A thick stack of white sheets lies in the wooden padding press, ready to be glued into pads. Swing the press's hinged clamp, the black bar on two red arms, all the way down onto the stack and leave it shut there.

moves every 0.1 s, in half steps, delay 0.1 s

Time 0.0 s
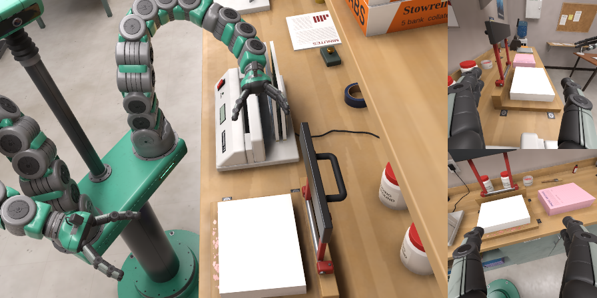C547 R405700372587548490485507401126t500425646i512574647m488574647e306637420 L489700469505513401400500495126t500575645i512426647m488426647e439663573

hold
L504494498503500499500
L508486491509498496500
L514474481518498494500
L521464470523496493500
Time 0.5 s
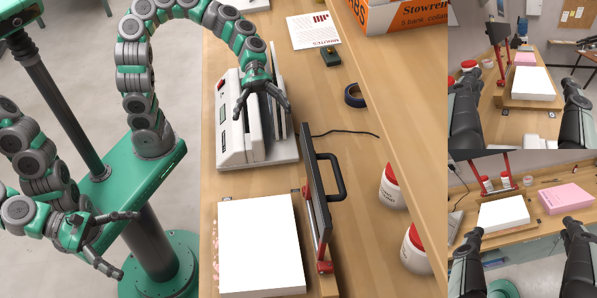C547 R405700372587548490485507401126t500425646i512574647m488574647e306637420 L490698468506518402400502494126t500575645i512426647m488426647e439661571

L530454460529494492500
L537444452531494488500
L541438445533494485500
L545436436533494485500
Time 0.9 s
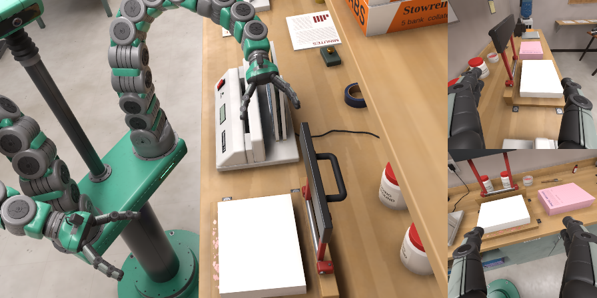C547 R405700372587548490485507401126t500425646i512574647m488574647e306637420 L496688460510537408401510493126t500575645i512426647m488426647e437643555

L548434431531492484500
L553436427529492483500
L552438424527492484500
L553442422522492483500
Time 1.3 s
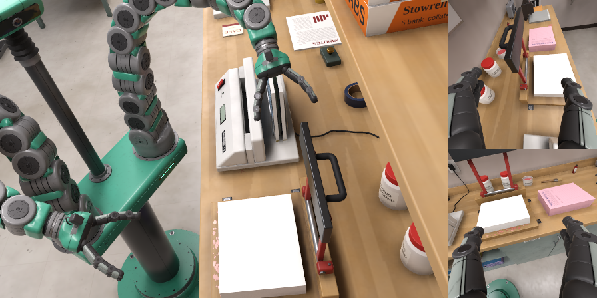C547 R405700372587548490485507401126t500425646i512574647m488574647e306637420 L507675446519556419403523493126t500575645i512426647m488426647e436628530

L556448422521492482500
L557450420520492479500
L558454418518492478500
L558460418515494479500
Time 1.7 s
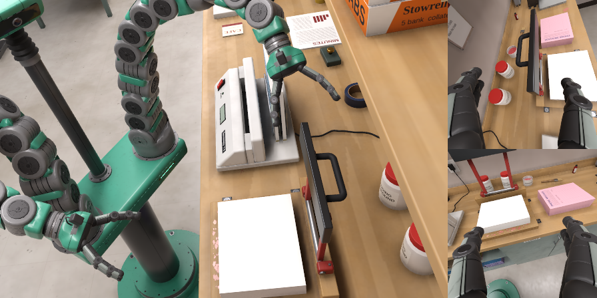C547 R405700372587548490485507401126t500425646i512574647m488574647e306637420 L517665429530565430407536494126t500575645i512426647m488426647e438623507

L559466417516492477500
L560476415518492476500
L556482417516492475500
L553494427514492478500e553550429
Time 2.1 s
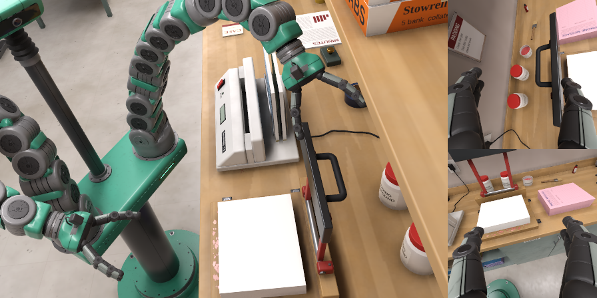C547 R405700372587548490485507401126t500425646i512574647m488574647e306637420 L528658412543568441414551496126t500575645i512426647m488426647e446628488

L544502438513492482500e547548435
L538508451511494486500e542546444
L528510466507496488500e533540459
L520510479505496492500e521530473
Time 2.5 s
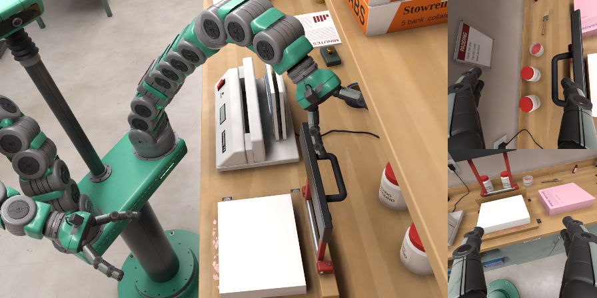C547 R405700372587548490485507401126t500425646i512574647m488574647e306637420 L536658399553568449420561498126t500575645i512426647m488426647e457638475

L511504490e510516485
Le501506494
hold
hold
L501504498
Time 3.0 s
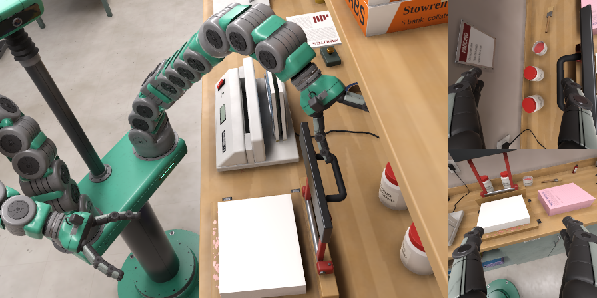C547 R405700372587548490485507401126t500425646i512574647m488574647e306637420 L538659397556567451422563497126t500575645i512426647m488426647e460643471

L506514494501500498500
L510526487
L510538487
L506546490
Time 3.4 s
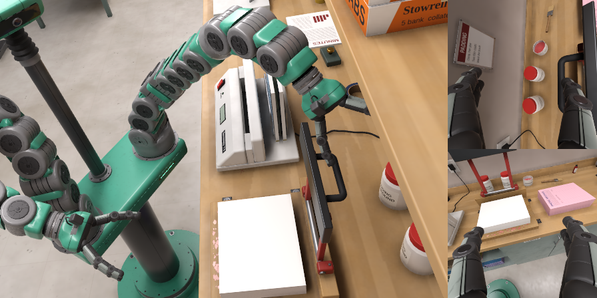C547 R405700372587548490485507401126t500425646i512574647m488574647e306637420 L539661396556567451423563498126t500575645i512426647m488426647e460643470

L496540495
L485534498
L475524499
L465518499t500497500i500503500m500503500
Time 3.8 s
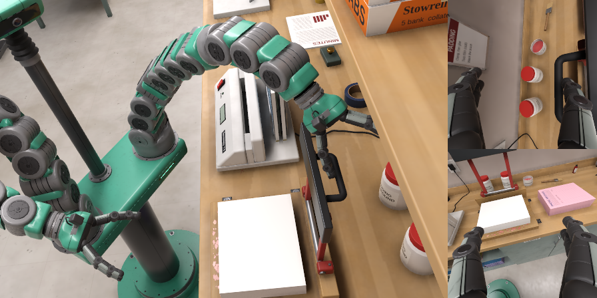C547 R405700372587548490485507401126t500425646i512574647m488574647e306637420 L539670394556567451423563498126t500575645i512426647m488426647e454642469

L450512497t500494502i500505502m500505502
L438518497t500487504i500512504m500512504
L428522495t500476504i500521505m500521505
L425524496501500498500t500473503i500523504m500523504
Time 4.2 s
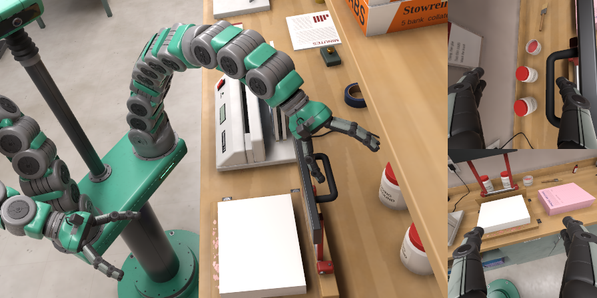C547 R405700372587548490485507401126t500425646i512574647m488574647e306637420 L530673395556567451423563498118t500566648i512431648m488431648e443637469

L414528494t500479500i500519502m500519502
L412536495502498497500t500491500i500506501m500506501
L410546493t500497497i500499498m500499498
L413556493i500498497m500498497
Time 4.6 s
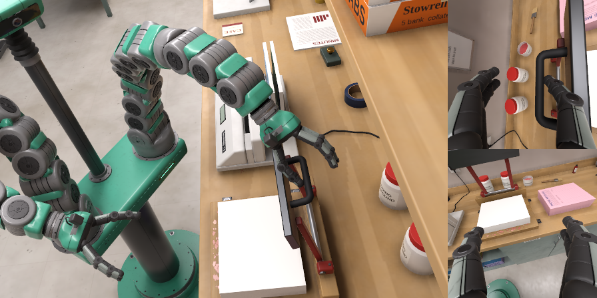C547 R405700372587548490485507401126t500425646i512574647m488574647e306637419 L513677394555567450422563498074t500544651i512453652m488453652e425633468

L412558495500498496500t500496497i500502497m500502497
L415562497500498496500t500509496i500485496m500485496
L422568496502498497500t500501497i500489497m500489497
L431572497t500507497i500493497m500493497
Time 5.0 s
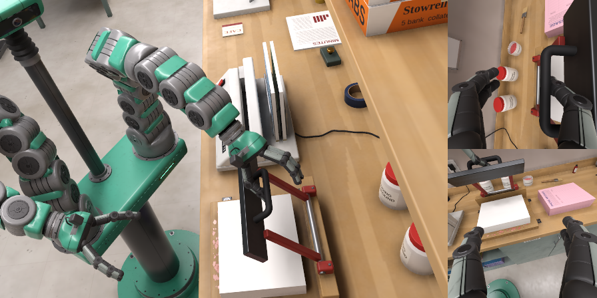C547 R405700372587548490485507401126t500425646i512574647m488574647e306637419 L495689393558565451424565497083t500551647i512451649m488451649e405635466

L441574496t500501499
L452574498501500498500t500490501i500500499m500500499
L461568499i500501500m500501500
L468562499503502499500t500490503i500504500m500504500
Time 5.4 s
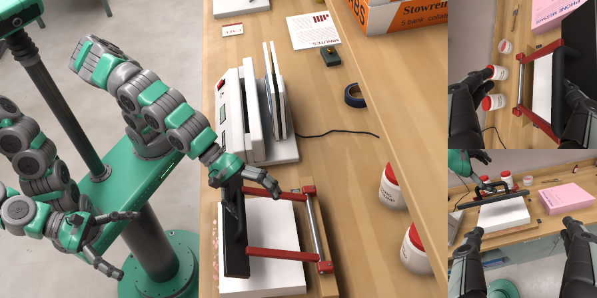C547 R405700372587548490485507401126t500425646i512574647m488574647e306637419 L482705393560564452425567496106t500568642i512444646m488444646e393641464

L476552497t500488504i500504501m500504501
L480546497t500478504i500511501m500511501
L485534498502504501500t500464502i500518500m500518500
L489528498t500460500i500521499m500521499
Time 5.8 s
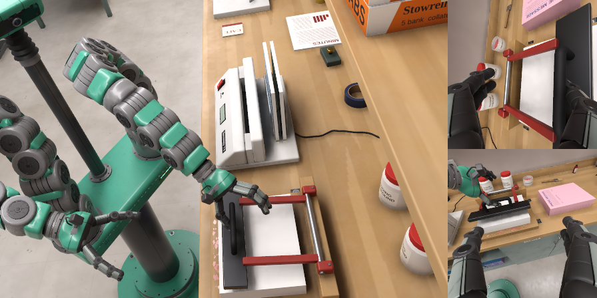C547 R405700372587548490485507401126t500425646i512574647m488574647e306637420 L476717393561563453427568496101t500567644i512448647m488448647e388646461

L492522497t500460498i500519499m500519499
L497516498t500465497i500513499m500513499
L502512497t500500501i500487500m500487500
L507510497t500503500
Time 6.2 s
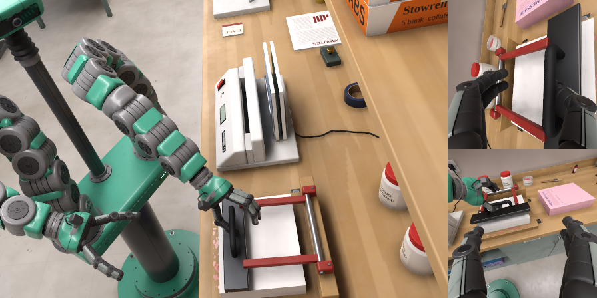C547 R405700372587548490485507401126t500425646i512574647m488574647e306637420 L473723393561564453426568496057t500544645i512471646m488471646e387648460

R500500500 L507510497t500503500
L501510498
L498508499t500487501
L499508497t500484501
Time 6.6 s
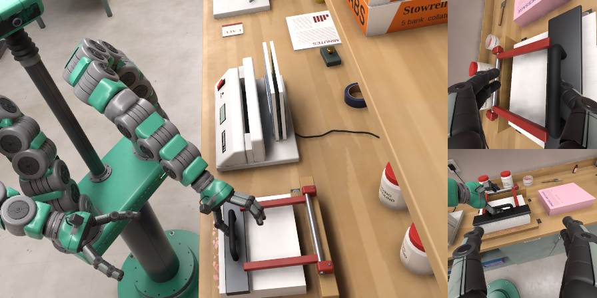C547 R405700372587548490485507401126t500425646i512574647m488574647e306637419 L474727393561563453427568496087t500559644i512455646m488455646e388649459

L501510498t500484501
R502500501 L503512499t500485501
L502508497502502501500
L502504497t500491500
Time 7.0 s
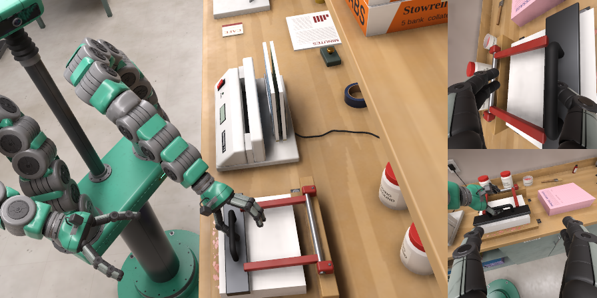C547 R405700372587548490485507401126t500425646i512574647m488574647e306637420 L473729393561564453426568497076t500548645i512454646m488454646e389650459

hold
Lt500495500
L500498496t500497500i500499500m500499500
L489496495t500504501i500493500m500493500
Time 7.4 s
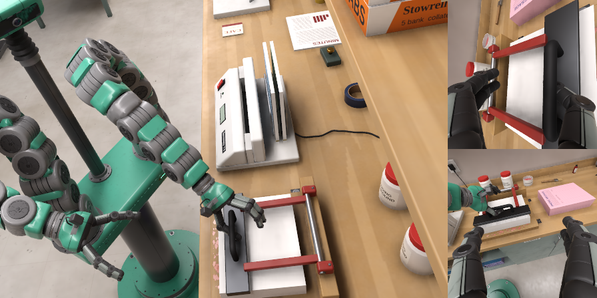C547 R405700372587548490485507401126t500425646i512574647m488574647e306637420 L473730393561564453427568498073t500544645i512454646m488454646e389650458

L474494496t500512502i500488500m500488500
L461490495t500520501i500483500m500483500
L453486497t500525499i500482500m500482500
L453472497t500520499i500487501m500487501
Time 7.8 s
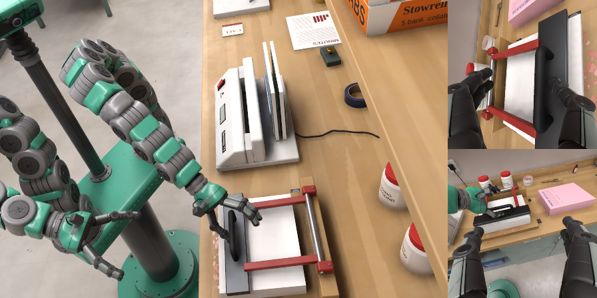C547 R405700372587548490485507401126t500425646i512574647m488574647e306637419 L468728393561564453427568498101t500558647i512440647m488440647e385650459

L454454498i500489500m500489500
L463434498t500505499
L471418498
L476412497e462482519
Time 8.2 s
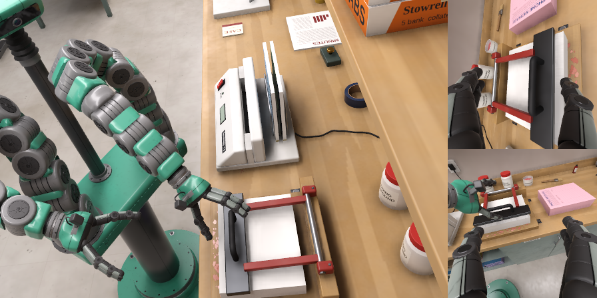C547 R405700372587548490485507401126t500425646i512574647m488574647e306637419 L459717393560564453426568498126t500574646i512427647m488427647e374649463

L482412496t500501500
L488422500
L491434499
L496458500
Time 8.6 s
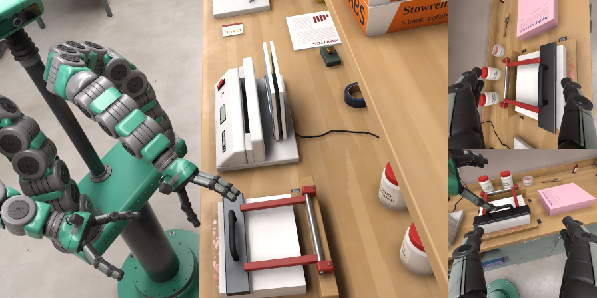C547 R405700372587548490485507401126t500425646i512574647m488574647e306637419 L456700392560564453426568498126t500575645i512426647m488426647e367645466

L497472498
L498488499
hold
hold
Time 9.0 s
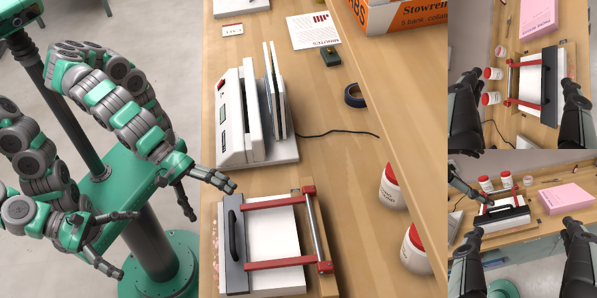C547 R405700372587548490485507401126t500425646i512574647m488574647e306637419 L455695392560564453426567498126t500575646i512426647m488426647e367643467

L500500500
hold
hold
hold
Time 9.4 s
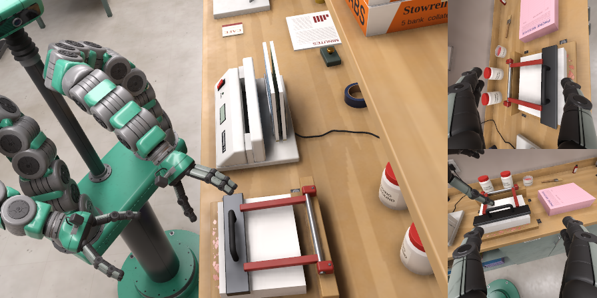C547 R405700372587548490485507401126t500425646i512574647m488574647e306637419 L455695392560564453426567498126t500575646i512426647m488426647e367643468

hold
hold
hold
hold
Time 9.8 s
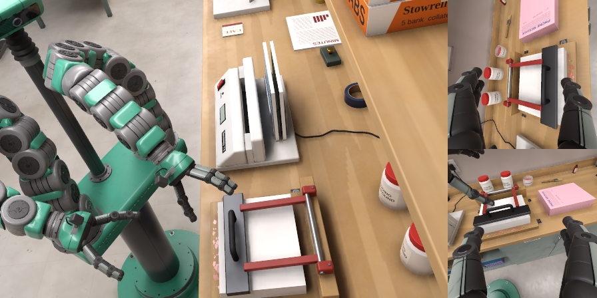C547 R405700372587548490485507401126t500425646i512574647m488574647e306637419 L455695392560564453426567498126t500575646i512426647m488426647e367643468

done
